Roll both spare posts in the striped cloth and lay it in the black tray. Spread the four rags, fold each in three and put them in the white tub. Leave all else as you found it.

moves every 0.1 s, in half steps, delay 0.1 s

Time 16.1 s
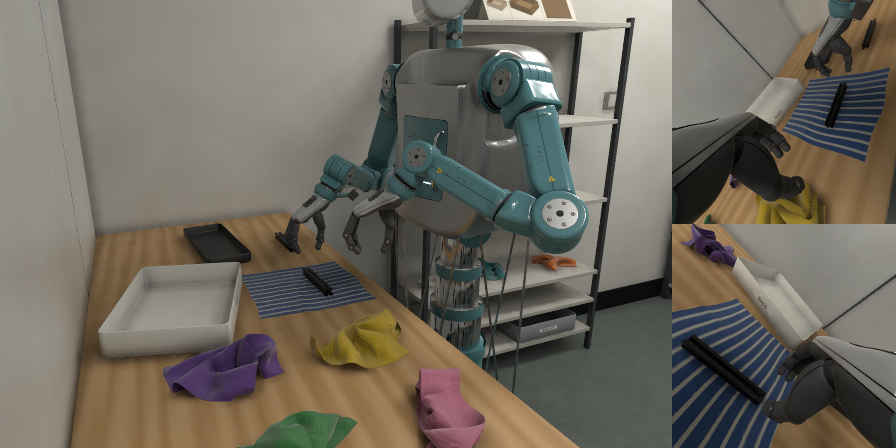C517 R477612576500600499408500462042t515518625i522575626m504575625e528579652 L515592515500600500599500486041t515481624i521425625m504425625e594566470

R469494594
R469496594
R471498592
R471502592
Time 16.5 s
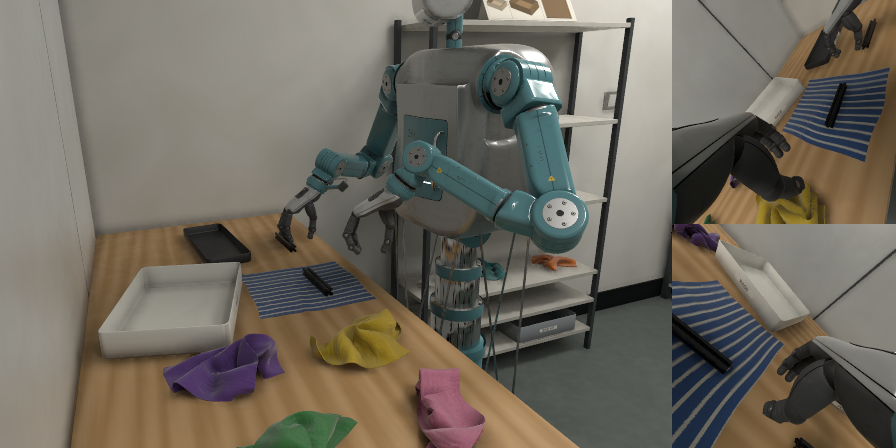C517 R470611598500600499408500462042t515518625i522575626m504575625e528571669 L515592515500600500599500486041t515481624i521425625m504425625e594566470

R469504592
R469506596
R469508596
R469512594e497428556
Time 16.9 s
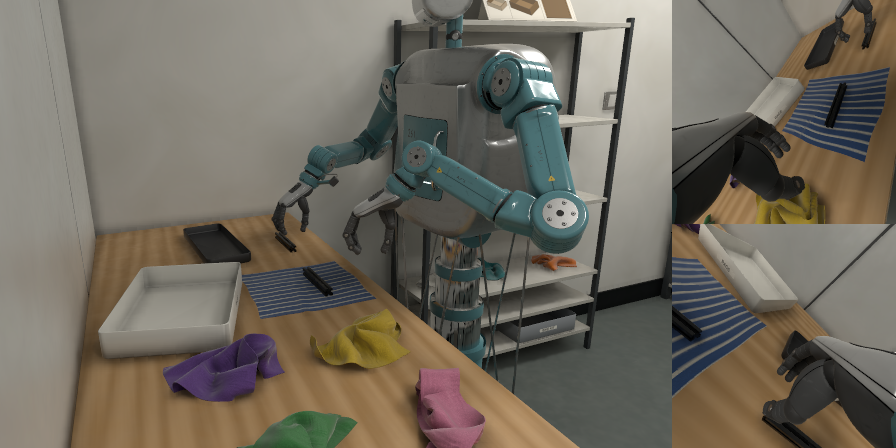C517 R464611617501600499408500462042t515518625i522575626m504575625e529558684 L515592515500600500599500486041t515481624i521425625m504425625e594566470

R470514586e494434544
R474514575e496448532
R479516561
R484518545
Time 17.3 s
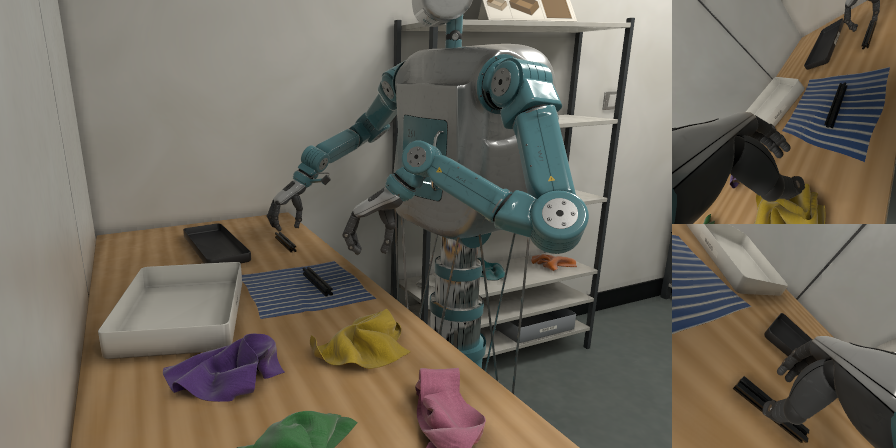C517 R458614634501600499408500462042t515518625i522575626m504575625e529545694 L515592515500600500599500486041t515481624i521425625m504425625e594566470

R490524531
R495532518
R497544510500498500500
R496552506
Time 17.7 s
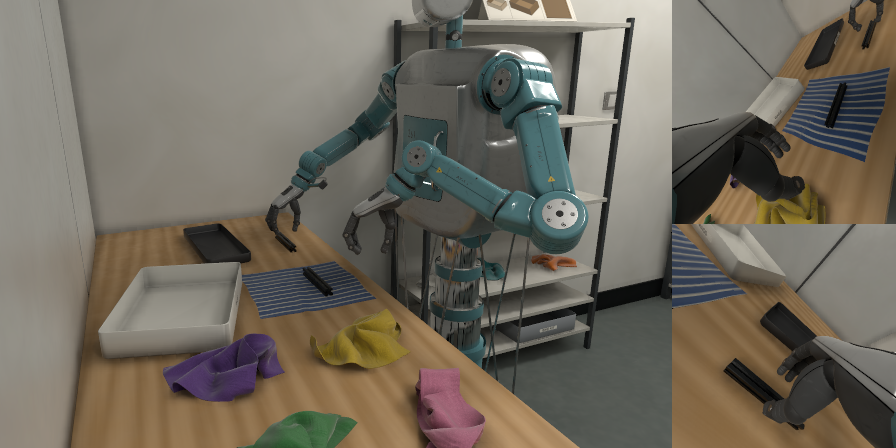C517 R456620640501600499408500462042t515518625i522575626m504575625e528543695 L515592515500600500599500486041t515481624i521425625m504425625e594567470

R500544502
R502524500
R500506500
hold
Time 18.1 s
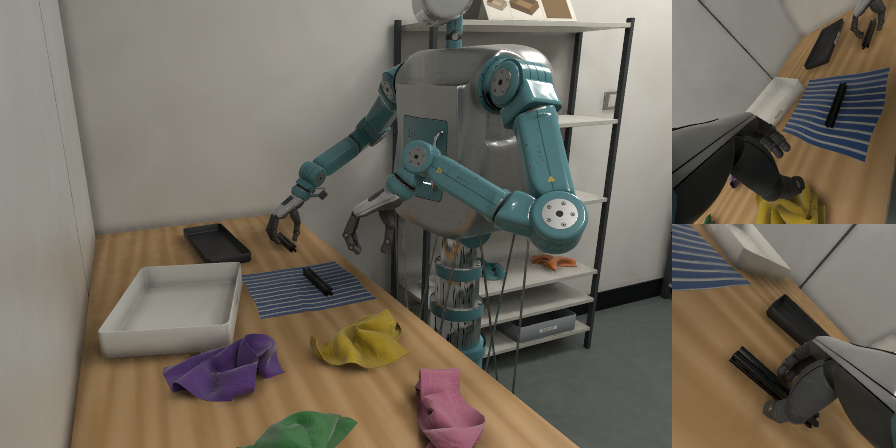C517 R456627641501600499408500461042t515518625i522575626m504575625e529548692 L515592515500600500599500486041t515481624i521425625m504425625e594567470

Rt500508500i499492500m500495501
Rt500514500i499487500m500489501
Rt500514499i500486499m500488500
Rt500512499i500492499m500487499
Rt500504500i500493500m500494500
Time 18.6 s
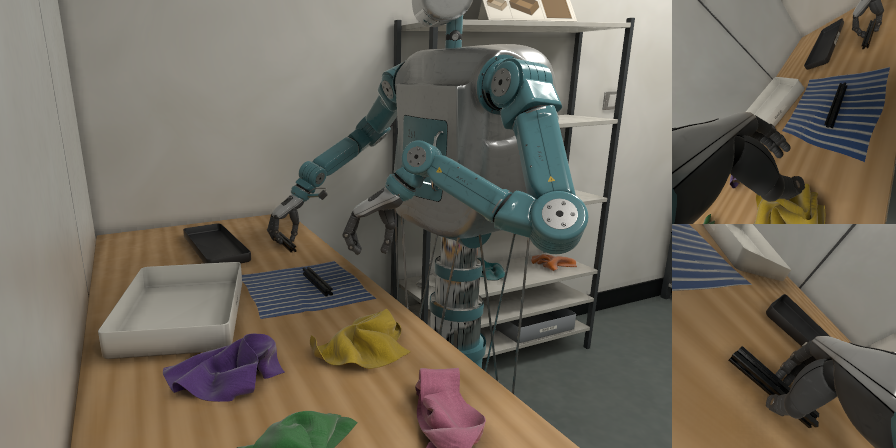C517 R456627641501600499408500461021t515529625i521564626m504566626e529548692 L515592515500600500599500486041t515481624i521425625m504425625e594567470

Rt500499500i500498500m500499500
Rt501506498i500494498m500499499
Rt502515495i499491496m501496498
Rt502520493i499488495m501495497
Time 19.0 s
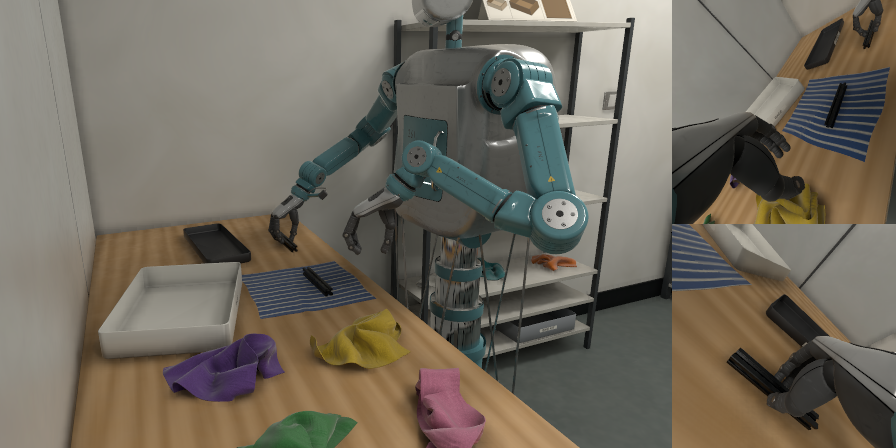C517 R456627641500600499408500461018t515529625i521562626m504562626e529548692 L515592515500600500599500486041t515481624i521425625m504425625e594567470

Rm500494497
Rt502519493i499486495m500493497
Rt502519494
hold
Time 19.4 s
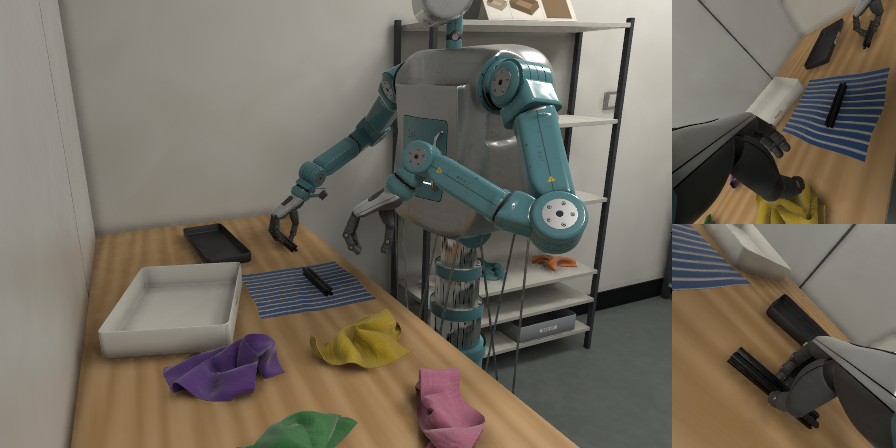C517 R456627641501600499408500461015t515532624i521561625m504562625e529548692 L515592515500600500599500486041t515481624i521425625m504425625e594567470

hold
hold
R500478498
R502458496
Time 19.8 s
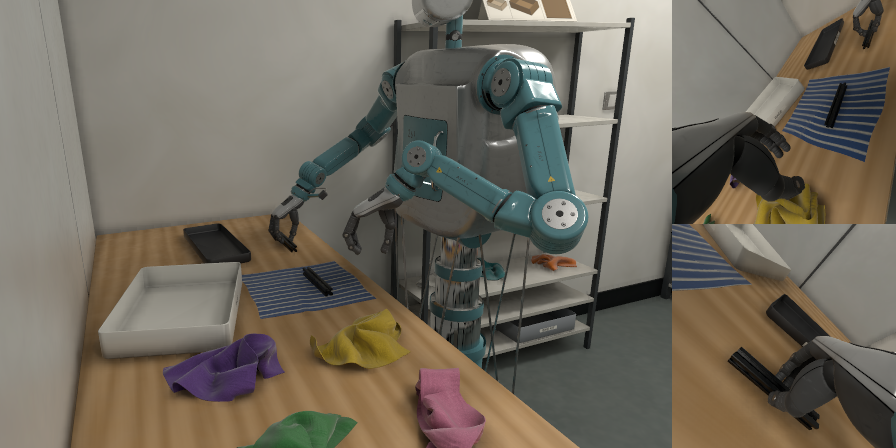C517 R456627641501600499408500461015t515532624i520561625m504562625e529548692 L515592515500600500599500486041t515481624i521425625m504425625e594567470

R502452492
R503456490
R503464484
R507474478
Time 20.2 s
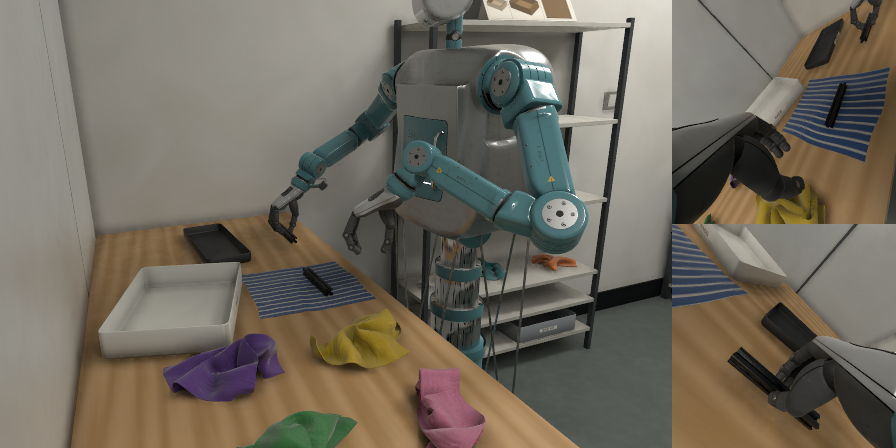C517 R456618639500600499408500461015t515532624i520561625m504562625e528543695 L515592515500600500599500486041t515481624i521425625m504425625e594567470

R510478465
R516480455
R521482441
R523482433
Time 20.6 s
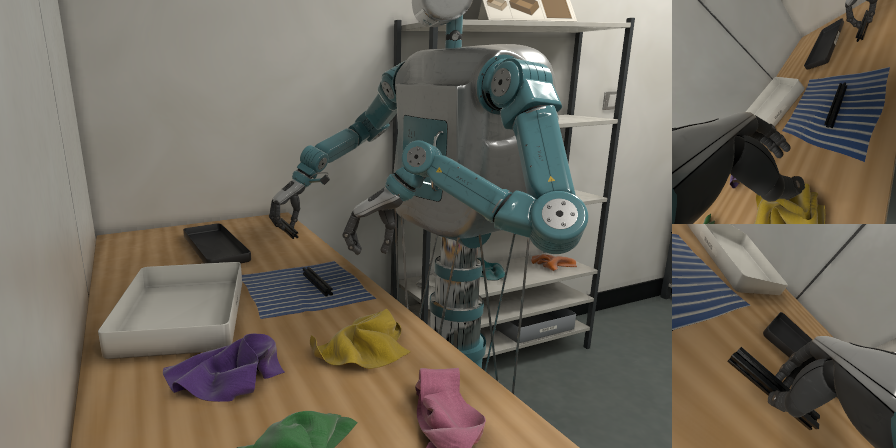C517 R459614633501600499408500461015t515532624i520561625m504562625e528545694 L515592515500600500599500486041t515481624i521425625m504425625e594567470

R524486425
R526488419
R528490416
R530492416
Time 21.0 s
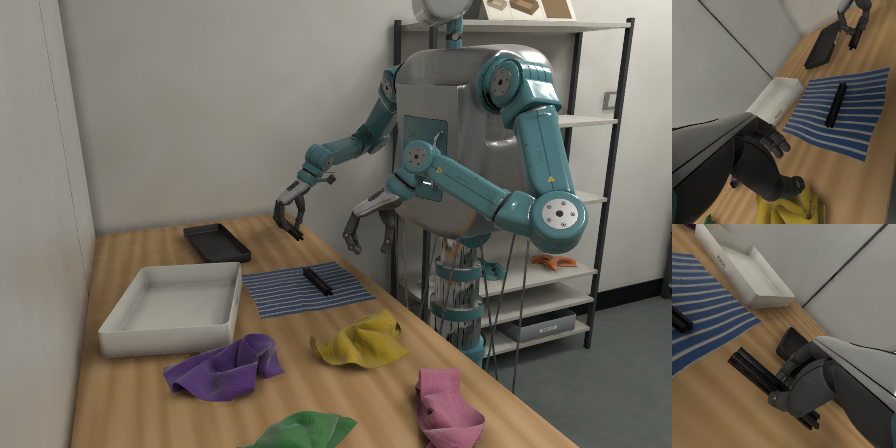C517 R463610617500600499408500461015t515532624i520561625m504562625e528556687 L515592515500600500599500486041t515481624i521425625m504425625e594567470

R528496420
R526498425
R524500425
R526502423
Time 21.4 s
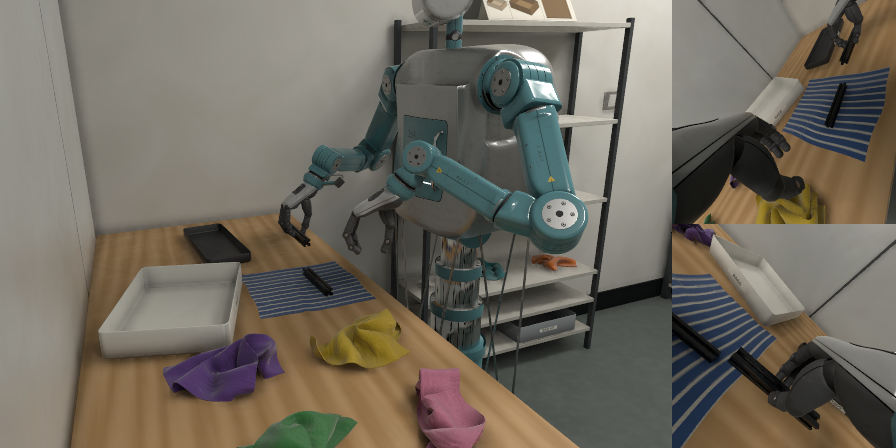C517 R468609603500600499408500461015t515532624i520561625m504562625e527567674 L515592515500600500599500486041t515481624i521425625m504425625e594567470

R526504421
R526504423t501519494m500494498
R524506425
R522506429
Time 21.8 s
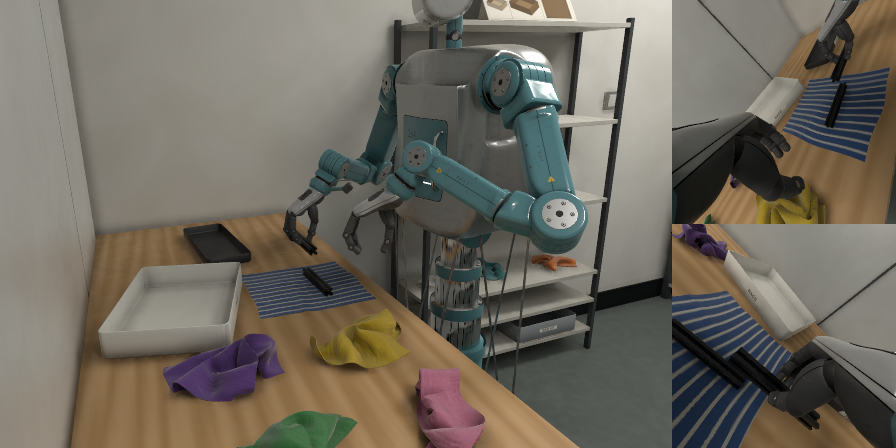C517 R474610584500600499408500461015t515532624i520561625m504562625e527576660 L515592515500600500599500486041t515481624i521425625m504425625e594567470

R523508433e499518440
R521510439e501512446
R519510445e503510452
R517510451
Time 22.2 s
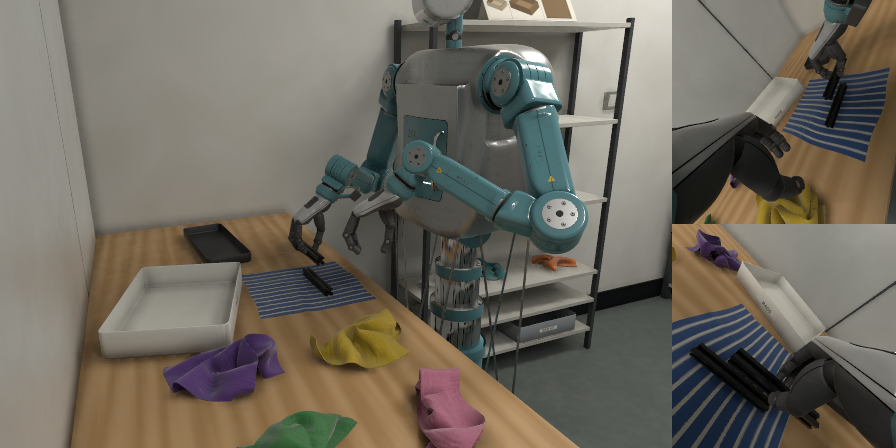C517 R479612570501600500408500461015t514532624i520561625m504562625e527580647 L515592515500600500599500486041t515481624i521425625m504425625e594566470

R516512459
R514514467
R511524475
R507532480
